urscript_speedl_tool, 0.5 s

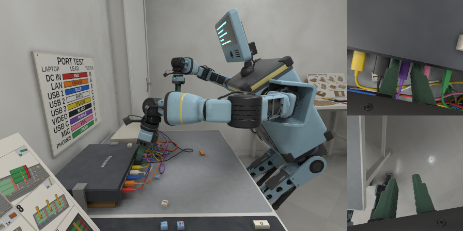R 23 191 1309, -3 100 -2, -33 0 94, 23. L -143 341 699, -34 94 0, 1 0 100, 19. Base. Camera 398, -1 25 97, 100 3 0

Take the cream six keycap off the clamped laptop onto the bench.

speedl(in_tool([0.000, 0.000, 0.000, 0.00, 0.00, 0.00]), a=5) # right
rq_move(202) # right
speedl(in_tool([0.030, 0.010, -0.089, 0.00, 0.00, 0.00]), a=5) # left
rq_move(192) # left
set_base([0.000, 0.000, 0.000])
